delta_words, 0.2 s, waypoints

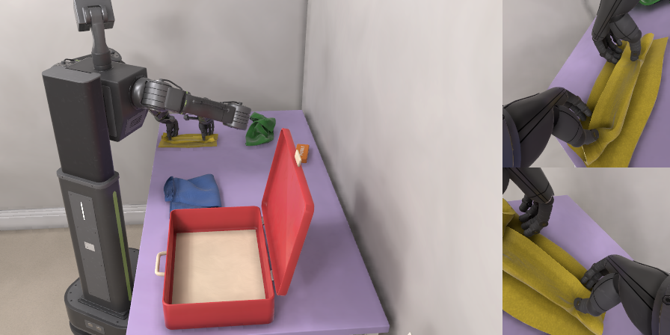R -211 1076 2106, 1 100 -6, -2 6 100, 25, tips 12 20 104, 18 58 105, 4 58 105, -10 59 103, -23 60 92. L -354 1074 2104, -2 100 -6, -42 -6 -90, 24, tips 13 -22 105, 17 -58 106, 3 -59 106, -11 -58 102, -23 -60 92. Base. Camera 1097, 0 51 86, 100 0 0

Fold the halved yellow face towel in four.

R down 1t500500500r500500500l500500500 L down 1 tipaway 1 open 4t500504500i500500500m500500500r500500500l500500500 B500500500
